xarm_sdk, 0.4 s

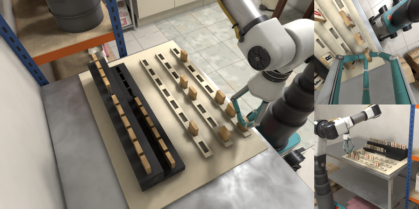R 378 25 889, 7 0 -100, -48 87 -3, 7, tips 0 -8 198, 13 9 199, -5 0 197. Base. Camera 749 209 1457, -23 -53 -81, -89 46 -5
arm.set_servo_cartesian([378.4, 24.7, 888.7, -178.4, 3.5, -151.0])
arm.set_gripper_position(32)
arm.move_thumb(0.0, -7.9, 197.8)
arm.move_index(13.2, 8.7, 199.4)
arm.move_middle(-5.4, 0.2, 197.0)
base.move(0.0, 0.0, 0.0)

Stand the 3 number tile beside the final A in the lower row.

arm.set_servo_cartesian([417.0, -18.6, 946.7, -178.4, 3.5, -150.5])
arm.set_gripper_position(0)
arm.move_thumb(0.0, 0.9, 194.5)
arm.move_index(-3.8, -4.3, 192.4)
arm.move_middle(4.3, 2.5, 194.9)
